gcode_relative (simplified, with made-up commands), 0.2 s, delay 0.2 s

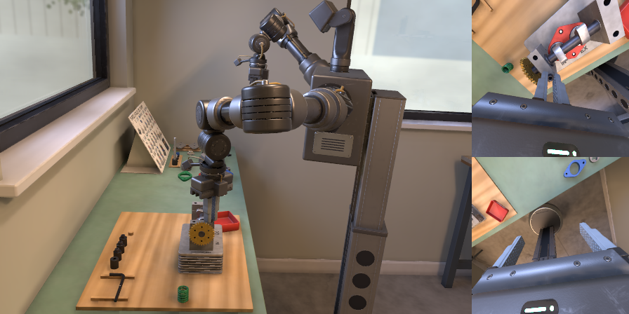R 352 -159 1272, 0 0 -100, 0 -100 0, 110. L 352 443 1035, 0 0 -100, -55 -83 0, 12. Base. Camera 92 1431 1533, 19 -93 -30, -97 -22 6

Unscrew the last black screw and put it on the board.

T2 G91 G1 X0.3 Y-0.1 Z0.3 A0.0 B0.0 C25.9 S0.0
